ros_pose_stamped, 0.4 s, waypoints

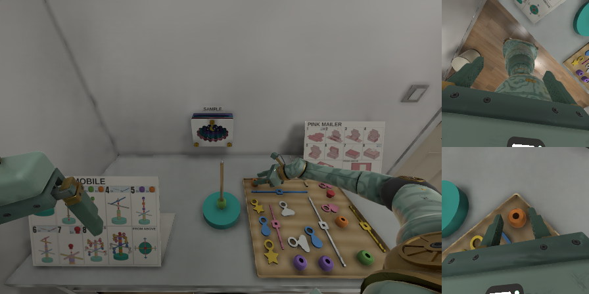R 531 -452 57, 64 41 -66, 54 -84 0, 47. L 325 124 398, 0 0 -100, 0 -100 0, 110. Base. Head -27 34. Camera 137 -41 615, 73 -38 -57, -46 -89 0
right_pose: {position: {x: 0.5311, y: -0.4515, z: 0.0571}, orientation: {x: -0.874, y: -0.253, z: -0.397, w: 0.117}}
right_gripper: {position: 0.0471}
left_pose: {position: {x: 0.3255, y: 0.1236, z: 0.3982}, orientation: {x: -1.000, y: 0.000, z: 0.002, w: 0.001}}
left_gripper: {position: 0.1100}
base: {forward: 0.0000, left: 0.0000, turn_left: 0.000}
head: {pan: -0.478, tilt: 0.600}

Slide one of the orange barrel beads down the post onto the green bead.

right_pose: {position: {x: 0.5409, y: -0.4450, z: 0.0264}, orientation: {x: -0.876, y: -0.250, z: -0.397, w: 0.114}}
base: {forward: 0.0001, left: 0.0000, turn_left: 0.001}
